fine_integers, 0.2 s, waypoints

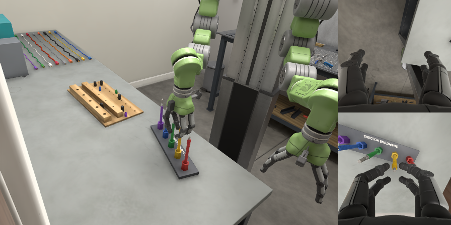R 482 -3 149, -1 0 -100, 16 99 0, 20, tips 18 -18 147, 18 18 147, -18 17 147, -18 -17 146. L 452 377 178, 0 0 -100, 0 -100 0, 126, tips 18 74 147, 18 -74 147, -18 -74 147, -18 74 147. Base. Camera 1054 394 670, -67 -51 -54, -65 76 8
48161,-282,14942,-2526,-31256,47,1964,1836,-1799,14663,1842,1765,14653,-1842,1741,14658,-1842,-1724,14628,45179,37669,17760,-31413,0,33,12610,1842,7400,14657,1843,-7407,14654,-1842,-7407,14654,-1842,7408,14654,0,0,0

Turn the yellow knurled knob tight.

47576,1323,14942,12099,-28956,-5,2071,1836,-1808,14662,1842,1753,14658,-1842,1721,14645,-1842,-1715,14648,45138,37606,17774,-31407,0,16,12610,1842,7402,14656,1842,-7410,14652,-1842,-7410,14652,-1842,7410,14652,15,10,0
